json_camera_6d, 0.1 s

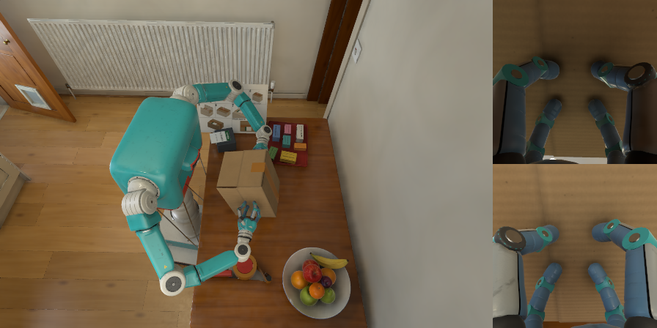R 19 190 1295, 17 -82 55, 87 39 31, 44, tips 0 -29 123, 30 0 124, 0 29 123, -28 0 123. L 58 8 1417, -17 81 -56, 85 40 33, 45, tips 0 29 123, 28 0 123, 0 -29 123, -29 0 123. Base. Camera 2129, 1 -56 -83
{"right": {"position": [0.019, 0.190, 1.295], "rotation": [0.471, -0.419, -0.776, 0.865, 0.391, 0.313], "gripper": 0.044, "thumb": [0.000, -0.029, 0.123], "index": [0.030, 0.000, 0.124], "middle": [0.000, 0.029, 0.123], "ring": [-0.028, 0.000, 0.123]}, "left": {"position": [0.058, 0.008, 1.417], "rotation": [-0.493, 0.419, 0.762, 0.854, 0.403, 0.330], "gripper": 0.045, "thumb": [0.000, 0.029, 0.123], "index": [0.028, 0.000, 0.123], "middle": [0.000, -0.029, 0.123], "ring": [-0.029, 0.000, 0.123]}, "base": [0.000, 0.000, 0.000]}

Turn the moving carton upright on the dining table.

{"right": {"position": [0.021, 0.188, 1.299], "rotation": [0.605, -0.349, -0.715, 0.777, 0.454, 0.436], "gripper": 0.046, "thumb": [0.000, -0.030, 0.123], "index": [0.033, 0.000, 0.125], "middle": [0.000, 0.030, 0.123], "ring": [-0.030, 0.000, 0.124]}, "left": {"position": [0.057, 0.013, 1.415], "rotation": [-0.626, 0.349, 0.697, 0.759, 0.477, 0.443], "gripper": 0.045, "thumb": [0.000, 0.030, 0.124], "index": [0.030, 0.000, 0.124], "middle": [0.000, -0.030, 0.124], "ring": [-0.030, 0.000, 0.123]}, "base": [0.000, 0.000, 0.000]}
